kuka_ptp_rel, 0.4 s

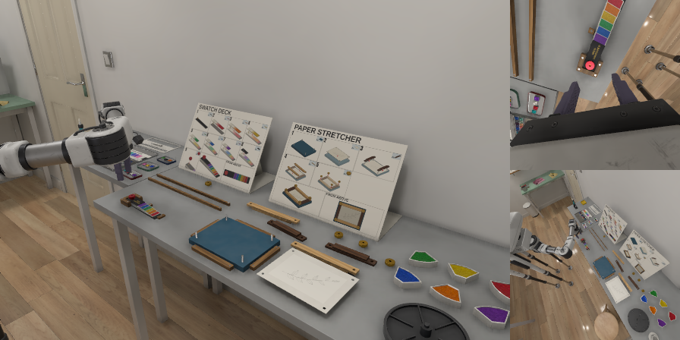R joints 35 96 -89 118 -84 88 118, 633 178 128, 0 0 -100, -58 -81 0, 60. Torso joints 638. Base. Camera 428 -1149 680, 44 80 -41, 87 -50 -3

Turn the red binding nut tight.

PTP_REL {A1 0.45, A2 0.88, A3 1.39, A4 0.44, A5 1.42, A6 0.74, A7 0.13}
